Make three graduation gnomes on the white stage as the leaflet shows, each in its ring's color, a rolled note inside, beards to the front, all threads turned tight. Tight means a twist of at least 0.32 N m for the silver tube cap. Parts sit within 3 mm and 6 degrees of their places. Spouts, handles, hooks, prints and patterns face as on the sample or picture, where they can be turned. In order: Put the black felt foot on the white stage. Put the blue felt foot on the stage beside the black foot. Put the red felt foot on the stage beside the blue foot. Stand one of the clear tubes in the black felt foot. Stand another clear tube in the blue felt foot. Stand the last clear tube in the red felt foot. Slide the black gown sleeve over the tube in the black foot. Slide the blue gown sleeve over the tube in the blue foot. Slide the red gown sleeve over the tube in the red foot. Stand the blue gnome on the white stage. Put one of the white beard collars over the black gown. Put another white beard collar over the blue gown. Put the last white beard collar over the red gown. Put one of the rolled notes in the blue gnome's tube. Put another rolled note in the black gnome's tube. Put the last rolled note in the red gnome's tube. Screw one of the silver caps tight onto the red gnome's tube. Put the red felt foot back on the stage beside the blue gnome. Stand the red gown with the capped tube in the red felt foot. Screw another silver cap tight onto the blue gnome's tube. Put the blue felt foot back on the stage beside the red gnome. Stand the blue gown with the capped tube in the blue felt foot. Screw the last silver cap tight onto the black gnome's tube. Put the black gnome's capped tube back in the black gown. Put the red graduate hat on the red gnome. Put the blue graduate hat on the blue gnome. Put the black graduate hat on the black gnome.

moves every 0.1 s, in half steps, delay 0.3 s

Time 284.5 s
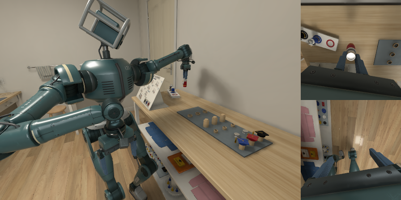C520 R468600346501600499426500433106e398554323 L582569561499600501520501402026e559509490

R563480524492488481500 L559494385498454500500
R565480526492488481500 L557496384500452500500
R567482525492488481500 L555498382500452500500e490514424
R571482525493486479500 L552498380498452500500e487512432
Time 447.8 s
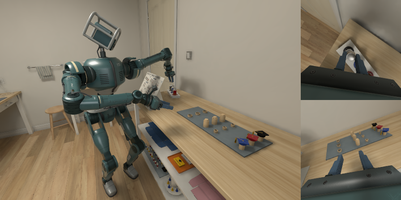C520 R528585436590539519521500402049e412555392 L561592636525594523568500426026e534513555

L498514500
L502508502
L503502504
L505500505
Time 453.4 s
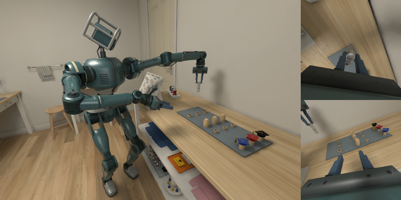C520 R528585436590539519521500402049e412556392 L599572521500600501595500470026e529519499

L475502373498436500500e462508454
L468502375500438500500e461510456
R506498501500500500516 L462502378500440500500e461508458
R530494500500504498500 L454502379500442500500e457508458
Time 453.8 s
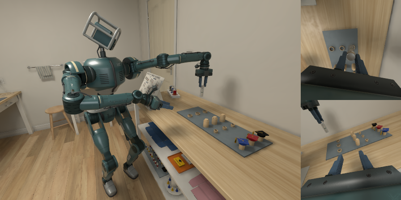C520 R528585436590539519521500402049e412555392 L595573494500600500599500515026e522521489

R560490502501510496500 L447502382500444500500e457506460
R580490503501514496500 L443500385500448500500e454502464
R589490502501516496500 L438500393500454500500
R591494502501516496500 L438498405500464500500
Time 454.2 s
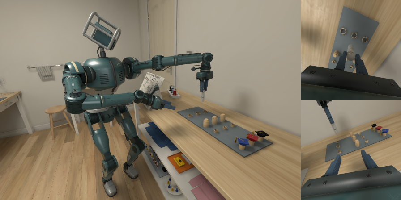C520 R532584436591538517519500402065e415556393 L586573468500600500583500555026e514524479

R587500502501516496500 L444500420500476500500
R576504502 L457500444498486502500
R568508503500504498500 L471500464
R560508502 L484500484
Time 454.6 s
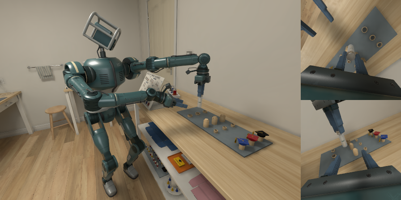C520 R551582437593535508508500400065e429558404 L573573446500600501563499578026e504525472

R552508503500500500500 L495500495
R542504504 L500500500
R532502502
R516500500
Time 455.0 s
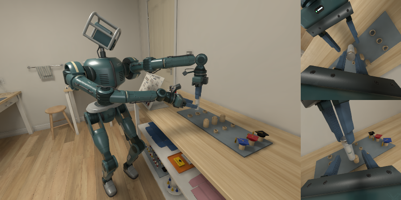C520 R565584437594534505505500400065e440556416 L567573439500600500560500580026e499525469

hold
R500500498
hold
hold
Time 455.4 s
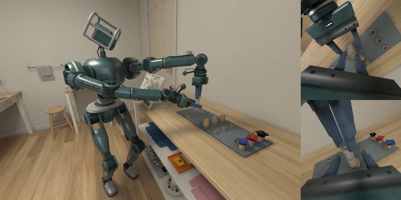C520 R570584437594534505505500400065e446552424 L567573439499600500560501580026e499525469

hold
R496496503500500500479
R493492505500500500471
R494494503
R498498502
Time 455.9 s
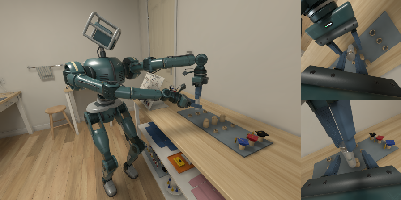C520 R570584437594534505505500400065e446552424 L567573439500600500560501580026e499525469

hold
hold
hold
hold
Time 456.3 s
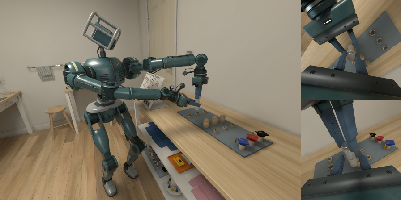C520 R569583438594534505505500400037e445553422 L567573439500600500560501580026e499525469

hold
R500500500500500500483
hold
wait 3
R500500500500500500492
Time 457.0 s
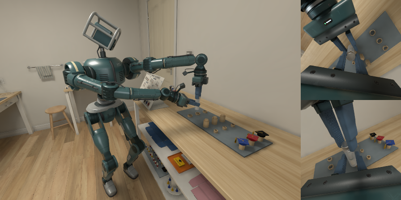C520 R569583438594534505505500400025e445553423 L567573439499600500560500580026e499525469

L500500500500506500500
L500500500500534498500
L500500500500566498500e498496498
L500500500500592500500
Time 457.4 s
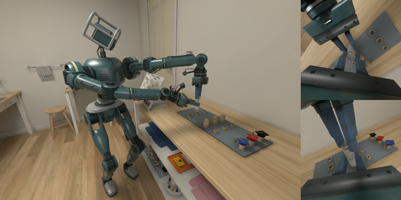C520 R569583438594534505505500400024e445553423 L567573439500600500560500580026e499525469

L500500500500608500500
L500502500500614500500e502494500
L500500500500616500500
L502500500500616500500
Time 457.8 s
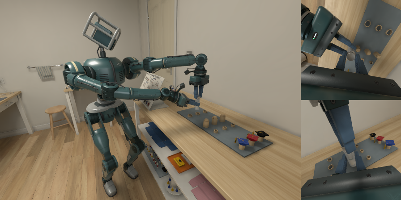C520 R569583438594534505505500400024e445553423 L567573439500600500592500539026e499525469

L502500500500618500500
L502500500500618500500e502494502
L502500500498616498500
L502500500498616498500
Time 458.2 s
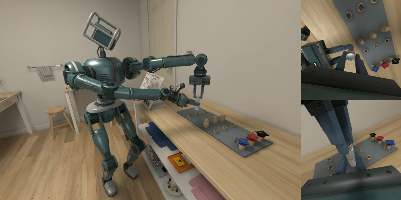C520 R569583438594534505505500400024e445553423 L567573439500600501590501456026e499524469

L502500500500618498500e500494500
L502500498500618500500
L502500498500616500500
L502500500498616498500
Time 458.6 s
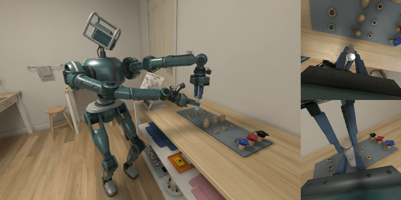C520 R570583438594534504505500400024e445553423 L567574439500600500526500403026e499524469

L502500500498616498500e496492499
L500500498498618498500
L500500498500618500500
L500500498500616500500e500494502
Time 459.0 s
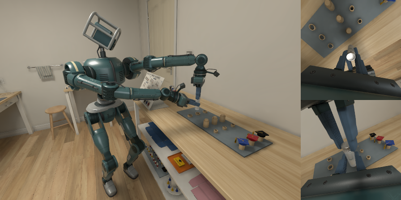C520 R570583438594534504505500400024e445553423 L567574439500600500444500417026e500523470

L500500498498616500500
L500500500498618498500
L500502500498618498500e498494498
L500500498500616500500
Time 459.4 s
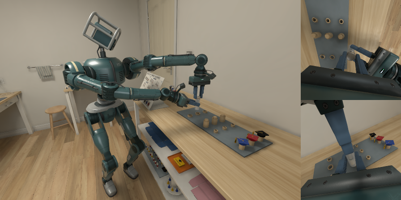C520 R570583438594534504505500400024e445553423 L567574439499600501401500488026e500522470

R500500502 L500500498500616500500
L500500500498618500500e498490502
L500500500498616500500
L498500498498604500500
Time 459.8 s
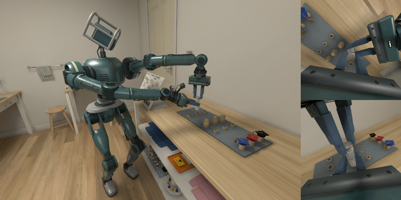C520 R570583438594534504505500400024e445553423 L567574439500600501426499567026e500521470

L500500498498584500500
L500500498498550500500
hold
hold
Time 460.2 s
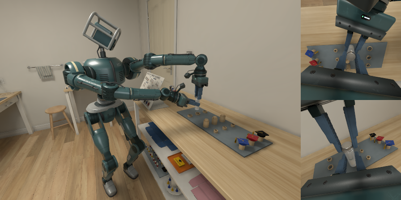C520 R570583438594534504505500400024e445553423 L567574439500600501496499600026e500520471

hold
L498500500500500500510
L498500500500500500509
L500500498
L502500500
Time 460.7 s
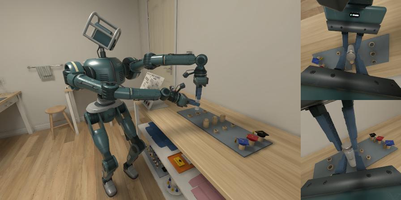C520 R570583438594534504505500400024e445553423 L567574439500600501511499599026e500520471

L502500502498484500500
L500500502500454498500e496496497
L500500502500424498500
L500500500500404500500
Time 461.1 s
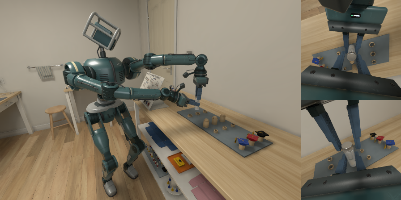C520 R569583438594534505505500400024e445553423 L567574439500600501511499599035e500520471

L502500500500394500500
L502500500500392500500e504502501
L500500500500392500500
L500500500500390500500
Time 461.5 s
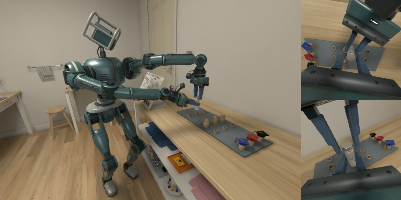C520 R569583438594534505505500400024e445553423 L567574439500600500462500593035e499520470

L500500500500390500500
L500500500500390500500e502502498
L500500500500392502500
L500500500500392500500
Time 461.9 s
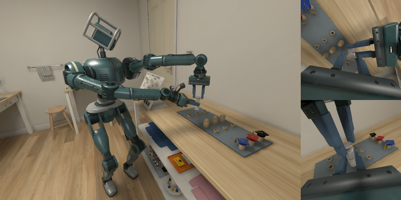C520 R569583438594534505505500400024e445553423 L568574439500600500407500537035e499521470

L500502500500390500500
L498500500500390500500e500500498
L500500500500398500500
L500500500500410500500
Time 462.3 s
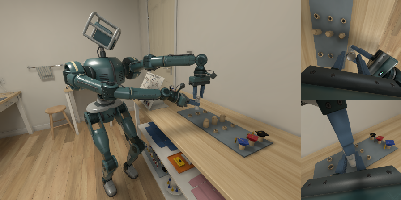C520 R569583438594534505505500400024e445553423 L568574439500600500409500459035e499522470

L500500500500436500500
L500500500500470500500
L500500500500494500481
hold
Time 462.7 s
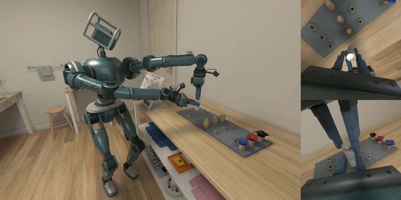C520 R569583438594534505505500400024e445553423 L568574439500600500460500408035e499523469

hold
hold
L500500500500516500500
L500500500500546500500
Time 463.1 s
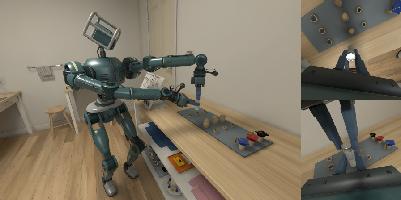C520 R569583438594534505505500400024e445553423 L567574439500600500473500404027e499523469

L500500500500576500500e502492502
L500500500500598500500
L500500500500608500500
L500500500500610500500
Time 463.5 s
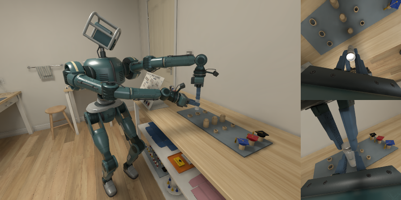C520 R569583438594534505505500400024e445553423 L568574439500600500458500409026e499523469

L500500500500610500500e502492502
L500500500500610500500
L500500500500610498500
L500502500500610498500e498492500
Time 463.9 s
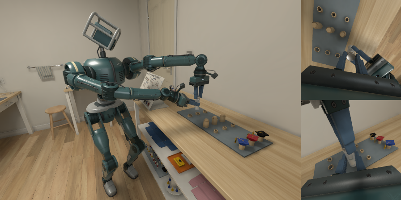C520 R570583438594534505505500400024e445553423 L567574439500600500407500462026e499522470

L502502500500612500500
L502500500500612500500
L502500502498610498500
L500500500498612498500
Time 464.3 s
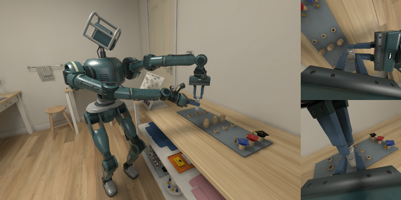C520 R570583438594533505505500400024e445553423 L567574439500600500409500541026e500521470

L500500500500608498500e500488502
L504500501498592498500
L500500500498566500500
L500500500500534500500
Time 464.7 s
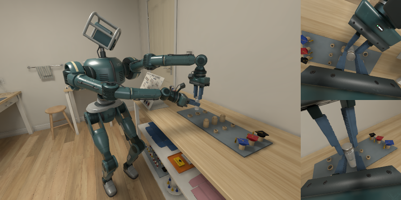C520 R570583438594534503504499400025e446553423 L567574439499600501466499594026e499520470

L500500500
hold
hold
R498500500502498498524
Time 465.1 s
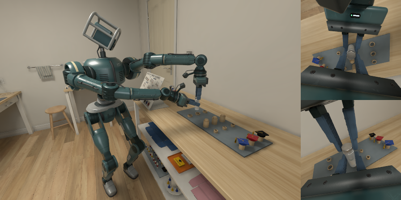C520 R570583438594534503503499400024e446553423 L568574439500600500512500599026e500519471

hold
hold
hold
R500500502500498500500
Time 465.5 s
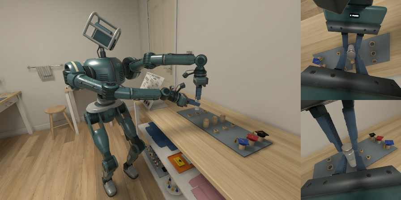C520 R570583438594534503503500400030e445553423 L568574439500600501513499599026e500519471

R500500502
hold
hold
R492500501
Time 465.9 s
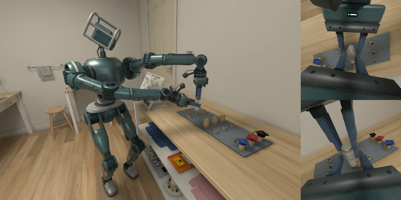C520 R570583438594534504505500400048e445553423 L568574439500600500514500599026e500519471

R478498499
R458496496 L509500511500498500500
R440492494 L526500532500496500500
R424488494 L546500561500490500500
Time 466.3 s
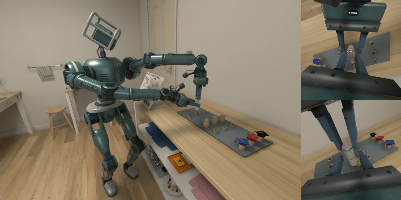C520 R568583438594534505505500400048e445553422 L568574439500600500514500599026e500519471

R414488494 L563500589500480500500
R408488494 L568500608500470500500
R406490495 L567500616500462500500e549490541
R412490496 L561500619500456500500
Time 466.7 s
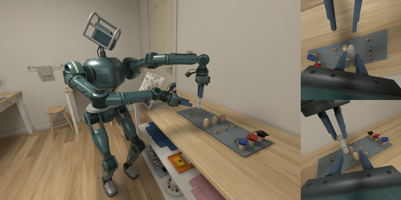C520 R554581437594534505505500400048e435558410 L575574448500600500508500600026e503519473

R422492496 L554496624500454500500
R440494496 L546496625500452500500
R458496498 L539496628500448500500
R476498499 L533496632502446498500e534490545
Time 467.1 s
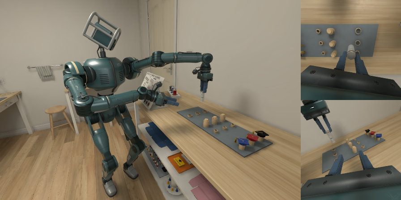C520 R535579436594534505505500400048e420562398 L589574473500600500479500598026e513518481

R490500499 L525496632502446498500
L516496633500444500500
L512496635500442500500
L504496636500440500500
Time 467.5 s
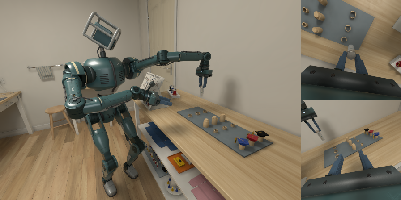C520 R527578436594534505505500400048e413562394 L597573501500600500444500583026e522517490

L498496633500440500500e527492556
L490494634502440500500e526492558
L484494635502440500500e523496558
L478496632502440500500e520496559
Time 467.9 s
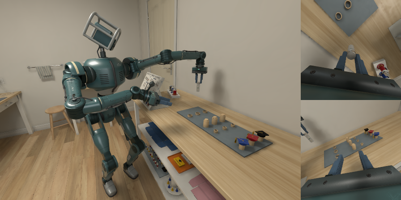C520 R527578436594534505505500400048e412562394 L599572530500600500414500551026e529516501

L474496632500440500500
L468496631500440500500
L462498630500442500500
L457498625502444500500
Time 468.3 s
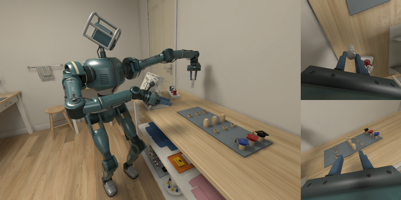C520 R527578436594534505505500400048e412562394 L595571558500600500400500509026e534514514

L451498625502444500500e507498572
L447498624500446500500
L443500622500450500500
L440502619502452500500
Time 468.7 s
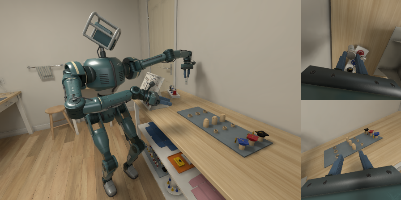C520 R527578436594534505505500400048e412562394 L587571586500600500406500466026e537515529

L436504616502454500500
L432508612500458500500e487508585
L433514606500464500500e481508580
L442524587502470500500
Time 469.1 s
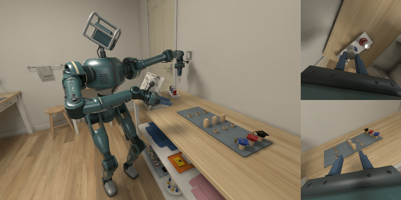C520 R527578436594534505505500400048e412562394 L575571612500600500425500434026e537516546

L457532561502480500500
L475536535502488500500
L490538515
L497532504
